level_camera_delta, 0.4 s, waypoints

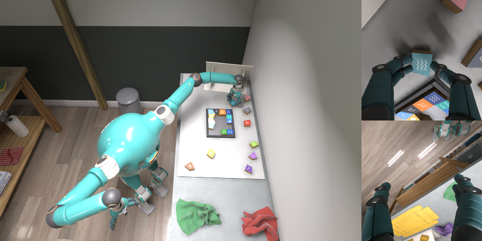R -290 1152 315, 0 100 0, 62 0 78, 126, tips 0 -75 146, 12 74 147, -12 74 147. L 368 1376 1193, 0 100 0, 65 1 -76, 33, tips 0 25 145, 12 -25 146, -12 -25 146. Base. Camera 1412, -2 80 60, 100 2 0

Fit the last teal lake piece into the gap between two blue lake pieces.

Rt500500500 L500488499500499500485t500482494i500514496m500514496 B500500500
